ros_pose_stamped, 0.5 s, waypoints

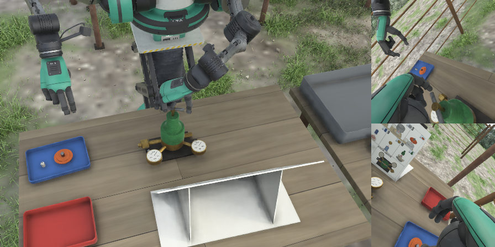R 457 -416 233, 0 0 -100, 100 0 0, 48, tips 15 15 124, 24 79 125, 6 79 125, -10 40 66, -21 39 60. L 528 -125 202, 0 0 -100, 41 91 0, 56, tips 15 1 125, 15 -95 126, 6 -44 74, -9 -40 67, -21 -39 60. Base. Camera 1217 -322 982, -61 21 -76, 29 96 4
right_pose: {position: {x: 0.4567, y: -0.4158, z: 0.2329}, orientation: {x: -0.707, y: -0.707, z: 0.001, w: 0.002}}
right_gripper: {position: 0.0484}
right_thumb: {thumb_x: 0.0150, thumb_y: 0.0153, thumb_z: 0.1242}
right_index: {index_x: 0.0237, index_y: 0.0787, index_z: 0.1254}
right_middle: {middle_x: 0.0060, middle_y: 0.0786, middle_z: 0.1252}
right_ring: {ring_x: -0.0100, ring_y: 0.0401, ring_z: 0.0663}
right_little: {little_x: -0.0215, little_y: 0.0388, little_z: 0.0599}
left_pose: {position: {x: 0.5285, y: -0.1253, z: 0.2020}, orientation: {x: -0.211, y: -0.978, z: -0.002, w: 0.000}}
left_gripper: {position: 0.0559}
left_thumb: {thumb_x: 0.0152, thumb_y: 0.0014, thumb_z: 0.1246}
left_index: {index_x: 0.0149, index_y: -0.0953, index_z: 0.1256}
left_middle: {middle_x: 0.0061, middle_y: -0.0437, middle_z: 0.0742}
left_ring: {ring_x: -0.0095, ring_y: -0.0403, ring_z: 0.0665}
left_little: {little_x: -0.0215, little_y: -0.0391, little_z: 0.0597}
base: {forward: 0.0000, left: 0.0000, turn_left: 0.000}

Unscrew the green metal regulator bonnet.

right_pose: {position: {x: 0.4569, y: -0.4159, z: 0.2328}, orientation: {x: -0.707, y: -0.707, z: 0.001, w: 0.002}}
right_gripper: {position: 0.0483}
right_thumb: {thumb_x: 0.0152, thumb_y: 0.0154, thumb_z: 0.1244}
right_index: {index_x: 0.0239, index_y: 0.0785, index_z: 0.1246}
right_middle: {middle_x: 0.0060, middle_y: 0.0795, middle_z: 0.1254}
right_ring: {ring_x: -0.0100, ring_y: 0.0402, ring_z: 0.0664}
right_little: {little_x: -0.0212, little_y: 0.0388, little_z: 0.0599}
left_pose: {position: {x: 0.5289, y: -0.1253, z: 0.2025}, orientation: {x: -0.210, y: -0.978, z: -0.002, w: 0.001}}
left_gripper: {position: 0.0444}
left_thumb: {thumb_x: 0.0154, thumb_y: -0.0066, thumb_z: 0.1246}
left_index: {index_x: 0.0149, index_y: -0.0871, index_z: 0.1256}
left_middle: {middle_x: 0.0061, middle_y: -0.0436, middle_z: 0.0749}
left_ring: {ring_x: -0.0095, ring_y: -0.0403, ring_z: 0.0666}
left_little: {little_x: -0.0213, little_y: -0.0391, little_z: 0.0598}
base: {forward: 0.0000, left: 0.0001, turn_left: 0.000}
